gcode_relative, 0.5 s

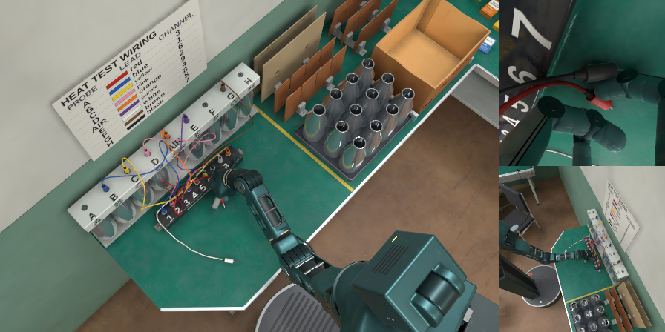R 567 -159 12, 17 20 -96, -96 26 -11, 32, tips 0 30 106, 19 11 136, -19 11 136. Base. Camera 204 224 1505, 21 -33 -92, -84 -54 1

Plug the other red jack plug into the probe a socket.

G91 G1 X0.0 Y0.0 Z0.0 A0.0 B0.0 C0.0 S9.1
M100 (thumb) 0.0 0.0 -1.1
M100 (index) -12.5 -6.7 -5.2
M100 (middle) 12.0 -7.6 -5.2
